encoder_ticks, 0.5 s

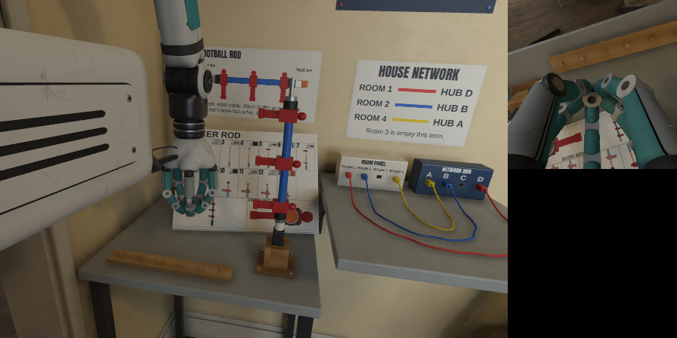R joints -6 40 121 1 18 -21, 485 47 160, 0 0 -100, 89 45 0, 15, tips 0 -16 146, 15 -4 146, 9 12 147, -9 12 147, -16 -5 146. Torso joints 813. Base. Camera 15 -215 422, 92 25 -31, 28 -96 5
1979,2508,3424,2056,2257,1805,15,0,-16,146,15,-4,146,9,12,147,-9,12,147,-16,-5,146,813,0,0,2048

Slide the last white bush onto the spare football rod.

2038,2328,3432,2050,2433,1752,0,0,-5,140,0,-1,137,-1,-1,138,0,-1,137,-1,0,137,813,0,0,2048
